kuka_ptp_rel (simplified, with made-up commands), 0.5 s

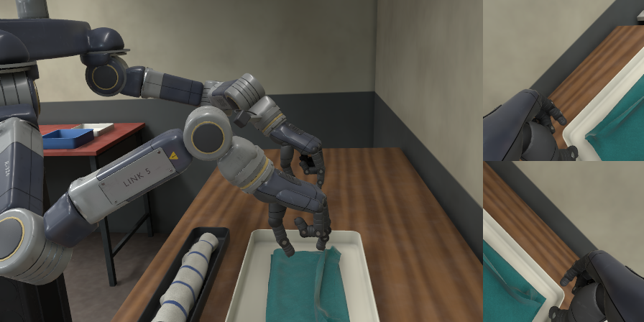R joints 50 56 -54 85 48 -73 0, 607 -284 1024, 11 2 -99, 97 24 11, 20, tips 15 23 124, 15 71 126, 7 44 75, -10 41 66, -22 39 59. L joints 16 74 -79 82 39 -70 53, 604 -9 1025, 11 -3 -99, -97 23 -12, 20, tips 15 -22 124, 15 -72 125, 6 -44 75, -10 -40 66, -21 -39 60. Torso joints 634. Base. Camera 627 -917 1351, -17 94 -28, 99 16 -6

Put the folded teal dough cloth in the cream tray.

R: PTP_REL {A1 3.59, A2 4.01, A3 0.36, A4 5.66, A5 5.47, A6 -10.91, A7 1.60}
R: GRIP(25.0)
R: SET_thumb({thumb_x 0.0, thumb_y -2.3, thumb_z 0.0})
R: SET_index({index_x 0.0, index_y 2.1, index_z 0.0})
L: PTP_REL {A1 1.35, A2 3.06, A3 3.13, A4 6.51, A5 7.46, A6 -9.74, A7 -0.70}
L: GRIP(25.0)
L: SET_thumb({thumb_x -0.1, thumb_y 2.0, thumb_z 0.0})
L: SET_index({index_x -0.1, index_y -1.3, index_z 0.0})
SET_torso({t1 2.0})
